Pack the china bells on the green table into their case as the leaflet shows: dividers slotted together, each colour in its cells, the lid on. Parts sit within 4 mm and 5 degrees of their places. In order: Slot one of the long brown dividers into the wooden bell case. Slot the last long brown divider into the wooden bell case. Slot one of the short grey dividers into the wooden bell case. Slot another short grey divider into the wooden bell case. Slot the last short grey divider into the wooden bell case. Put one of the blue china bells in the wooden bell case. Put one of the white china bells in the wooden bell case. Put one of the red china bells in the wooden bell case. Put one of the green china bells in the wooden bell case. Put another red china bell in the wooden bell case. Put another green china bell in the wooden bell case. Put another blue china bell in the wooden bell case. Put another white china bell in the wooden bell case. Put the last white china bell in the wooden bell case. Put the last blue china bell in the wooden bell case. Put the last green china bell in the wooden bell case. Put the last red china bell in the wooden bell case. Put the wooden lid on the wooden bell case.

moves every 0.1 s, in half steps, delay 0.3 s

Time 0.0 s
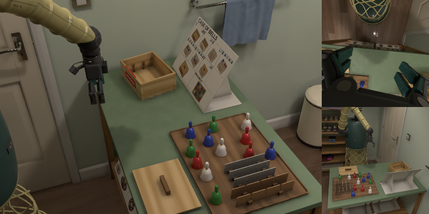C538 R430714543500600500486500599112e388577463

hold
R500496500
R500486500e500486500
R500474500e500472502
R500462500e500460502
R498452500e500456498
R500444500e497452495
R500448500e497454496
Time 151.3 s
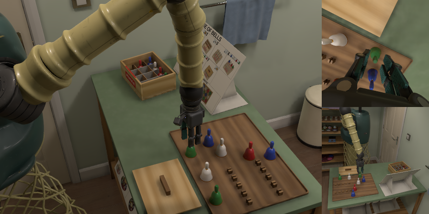C538 R516758525500600500454500589038e501586486

hold
hold
R500500500500500500470
hold
hold
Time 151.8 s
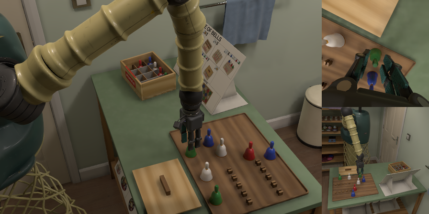C538 R515761525500600500454500589038e502589489

hold
hold
hold
R498498500500500500497
hold
hold
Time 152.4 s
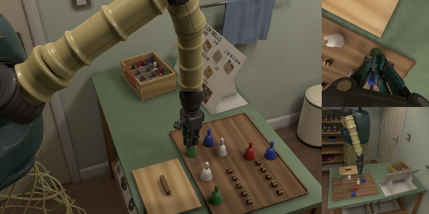C538 R515761525500600500454500589009e502589489

R500500500
hold
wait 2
R498478500
R498456500
R498426502
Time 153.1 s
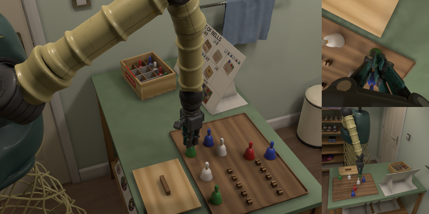C538 R515761525500600500454500589008e502589489

R495406507e475442430
R489404527
R482416549
R473436575
R468458592e480484539
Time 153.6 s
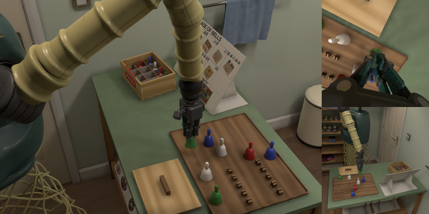C538 R515746525500600500454500589008e497579479

R466478599e488498558
R464492600e488506570
R462498602e487510574
R462500602
R463498604
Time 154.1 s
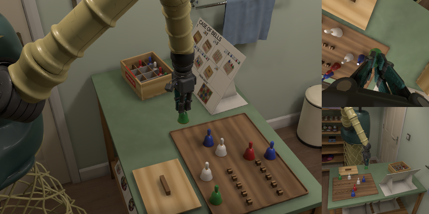C538 R508731545500600499454501589008e491572485

R462500602
R464500600e485518566
R464500600e486522562
R464498600
R464498602
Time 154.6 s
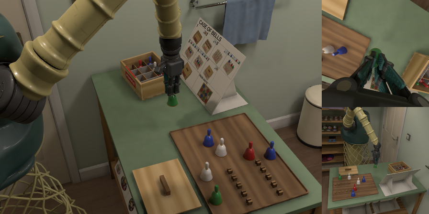C538 R498731572500600499454501589008e485575506

R464498602
R462500600e480528561
R462500602
R466500599
R464500600
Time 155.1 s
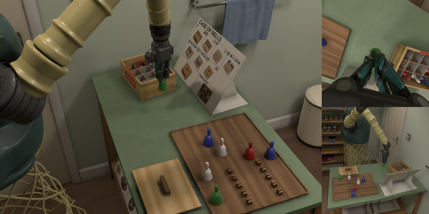C538 R489731600500600499454501589008e480581525

R462498602e475538558
R464500602
R466502599
R463506598
R463508598e471552557
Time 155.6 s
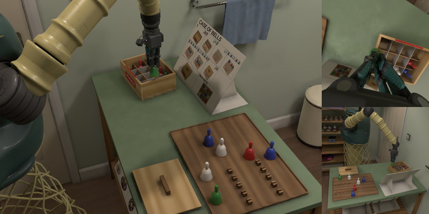C538 R479731627500600499454501589008e473590542

R469510584e475550548
R477512564e478542539
R486508540e485526524
R494502520e492512512
R497502507e496504503
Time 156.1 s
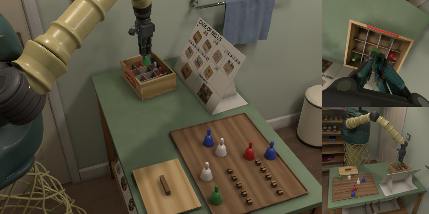C538 R470733653500600499454501589008e464603558

hold
hold
hold
hold
R500498500
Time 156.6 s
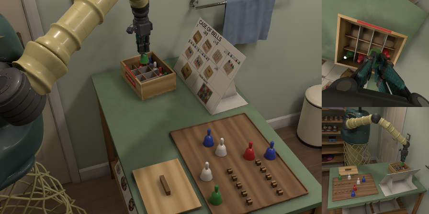C538 R467734659500600499454501589008e462607562

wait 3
R500516500
R500536500
R500554500
R500560500
R498564500
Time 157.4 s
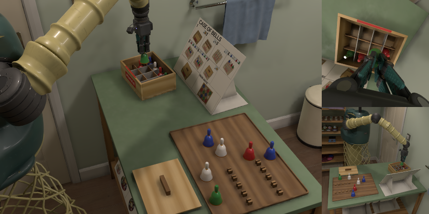C538 R468735659500600500454501589008e462608562

R498562500502498500500
R500560498
R500550498
R500532500
R500518500e508518500
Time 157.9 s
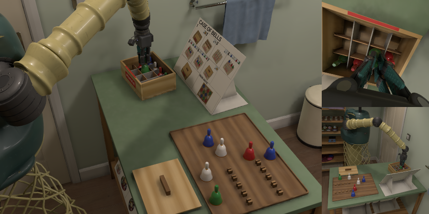C538 R468751659500600500453500588008e462618566

Re508510498
hold
hold
hold
R500502500500500500512
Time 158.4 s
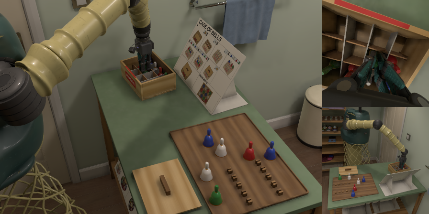C538 R468759659500600500453500588008e463625567

hold
hold
hold
hold
hold
R500480500
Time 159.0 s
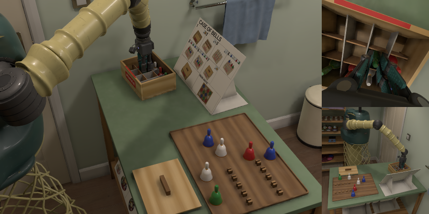C538 R468760659500600500453500588020e463625567

R500458500
R500434498
R500426492
R516436470
R533458442498500500503
R547476421e545450442
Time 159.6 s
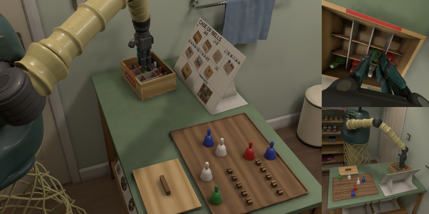C538 R468747659501600500453500588020e462615565

R551488410
R552496405
R552498405500500500503
R552500407e544470438
R552500407
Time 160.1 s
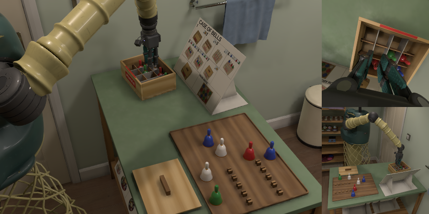C538 R478741640500600500453500588023e470604554

R554502405
R552500407498500500504
R552500405e539480433
R552500405
R556500405
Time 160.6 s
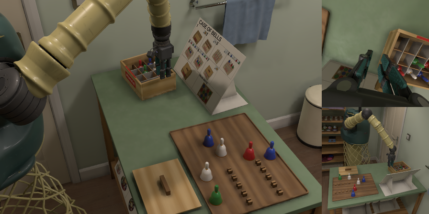C538 R492741615500600501453500588029e481595537

R554500405500500500503
R552500405e532488428
R552500405e533492426
R552502405e530492428
R554500407498500500504e526492429
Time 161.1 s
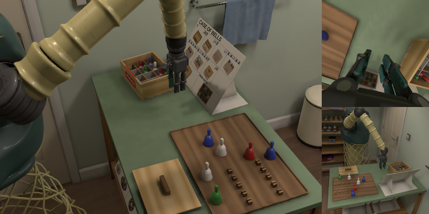C538 R508741587500600501453499588033e492589515

R550500408e526496427
R550500406e523496424
R551500403e520498422
R552500405e518500423
R548500416e518502429
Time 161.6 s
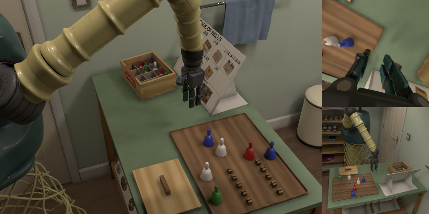C538 R522742561500600500453500588037e499587494

R541500430500500498503e512502440
R528500449
R514500470498500500500
R506498489
hold
